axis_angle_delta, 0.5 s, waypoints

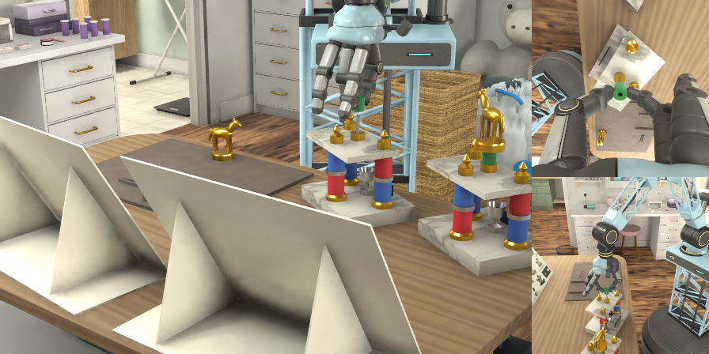R 700 -1 230, 2 0 -100, 87 -50 2, 17, tips 0 -22 175, 30 102 174, 0 19 177, -30 95 176. Camera 2351 1 659, -94 -10 -34, -10 99 -2

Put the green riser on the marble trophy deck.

position: -0.2 0.0 -1.4; rotation: -0.86 -0.52 0.00 0.8; gripper: 0.2; thumb: 0.0 1.3 -0.5; index: 0.0 0.7 -0.4; middle: 0.0 -2.0 -0.9; ring: 0.0 0.0 0.0
